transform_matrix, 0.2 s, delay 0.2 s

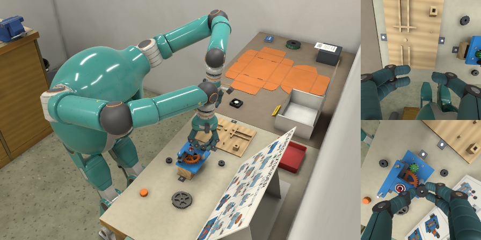R 500 34 972, 0 0 -100, 70 71 0, 15, tips 0 -16 145, 12 16 146, -12 16 146. L 415 217 987, 1 0 -100, 11 -99 0, 36, tips 0 27 129, 12 -25 131, -12 -26 130. Base. Camera 937 -683 1783, -46 62 -64, 80 61 1
right matrix: -0.710 0.704 -0.002 0.500 0.704 0.710 0.000 0.034 0.001 -0.001 -1.000 0.972; gripper: 0.015; thumb: 0.000 -0.016 0.145; index: 0.012 0.016 0.146; middle: -0.012 0.016 0.146
left matrix: 0.994 0.110 0.006 0.415 0.110 -0.994 -0.001 0.217 0.006 0.002 -1.000 0.987; gripper: 0.036; thumb: 0.000 0.027 0.129; index: 0.012 -0.025 0.131; middle: -0.012 -0.026 0.130
base: 0.000 0.000 0.000

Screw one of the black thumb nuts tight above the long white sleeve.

right matrix: 0.077 0.997 -0.001 0.500 0.997 -0.077 0.003 0.037 0.002 -0.001 -1.000 0.973; gripper: 0.000; thumb: 0.000 0.003 0.136; index: 0.012 0.000 0.140; middle: -0.012 0.001 0.140
left matrix: 0.994 0.110 0.004 0.414 0.110 -0.994 0.000 0.217 0.004 0.001 -1.000 0.986; index: 0.012 -0.025 0.130
